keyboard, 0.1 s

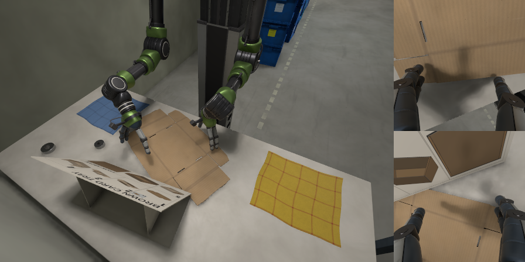R -265 599 449, -4 94 -34, -83 16 54, 126, tips 0 -75 145, 12 73 147, -12 74 147. L 35 651 538, -3 100 -4, -42 3 91, 126, tips 0 75 146, 12 -74 147, -12 -74 147. Base. Camera 693, -1 76 66, 100 2 0

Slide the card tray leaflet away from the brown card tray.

R> f6 s7 L> d2 r1 s1
